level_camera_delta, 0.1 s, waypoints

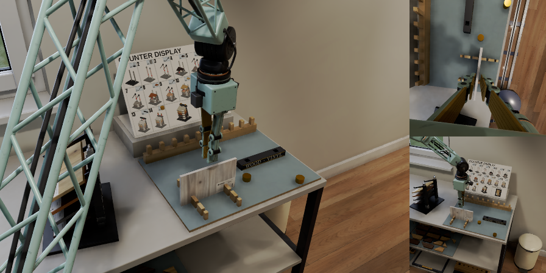R 30 634 933, -1 100 0, 50 0 -87, 17. Base. Camera 809, 1 53 85, 100 -2 0

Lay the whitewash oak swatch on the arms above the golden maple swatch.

R499504500501500499499 B500499500
